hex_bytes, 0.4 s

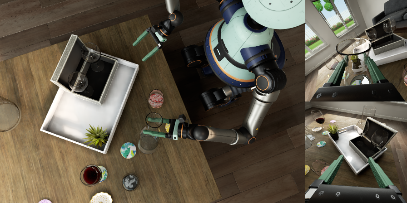R -50 1160 526, -70 59 -41, -50 1 87, 80. L -11 1141 168, -96 21 17, 24 38 90, 55. Camera 1422, 1 97 23, 100 -1 0

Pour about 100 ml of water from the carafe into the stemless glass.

8008008008008008000008DFA9A9447318DAB72695
